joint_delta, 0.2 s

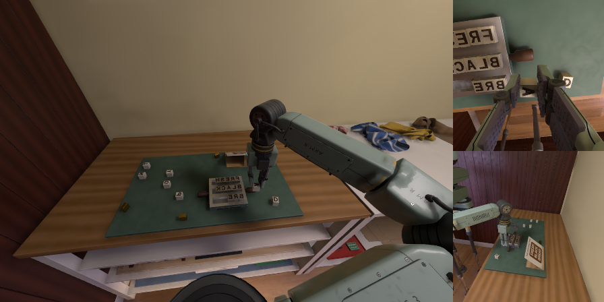R joints 87 103 -71 121 -69 99 45, 580 -154 104, 0 0 -100, -13 -99 0, 23. Torso joints 592. Base. Camera 242 -10 514, 78 -9 -62, -11 -99 0

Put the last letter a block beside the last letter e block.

R480507511524517493323477 B500500500
